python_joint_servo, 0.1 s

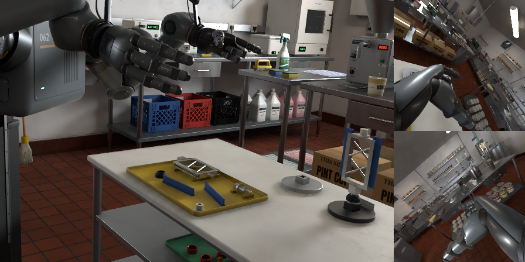R joints -1 82 26 144 -146 80 -33, 511 -281 448, 91 32 -27, 32 -95 -4, 96, tips 17 -13 122, 29 106 123, 6 107 125, -18 107 121. L joints -5 52 30 134 -118 59 -78, 508 238 435, 61 -77 -20, -74 -64 23, 70, tips 17 13 122, 29 -105 124, 6 -43 76, -13 -39 69. Torso joints 658. Base. Camera 730 -1006 528, -24 94 -25, 96 26 7
right.servo_j([-0.025, 1.423, 0.454, 2.509, -2.544, 1.392, -0.572])
right.gripper.move(0.096)
right.move_thumb(0.017, -0.013, 0.122)
right.move_index(0.029, 0.106, 0.123)
right.move_middle(0.006, 0.107, 0.125)
right.move_ring(-0.018, 0.107, 0.121)
left.servo_j([-0.080, 0.899, 0.520, 2.335, -2.064, 1.031, -1.359])
left.gripper.move(0.070)
left.move_thumb(0.017, 0.013, 0.122)
left.move_index(0.029, -0.105, 0.124)
left.move_middle(0.006, -0.043, 0.076)
left.move_ring(-0.013, -0.039, 0.069)
torso.move(0.658)
base.move(0.000, 0.000, 0.000)

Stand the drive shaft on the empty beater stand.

right.servo_j([-0.022, 1.425, 0.449, 2.507, -2.545, 1.391, -0.570])
left.servo_j([-0.034, 0.936, 0.453, 2.295, -2.061, 1.058, -1.347])
left.gripper.move(0.056)
left.move_thumb(0.017, 0.003, 0.124)
left.move_index(0.028, -0.090, 0.125)
left.move_middle(0.006, -0.044, 0.075)
left.move_ring(-0.013, -0.040, 0.067)
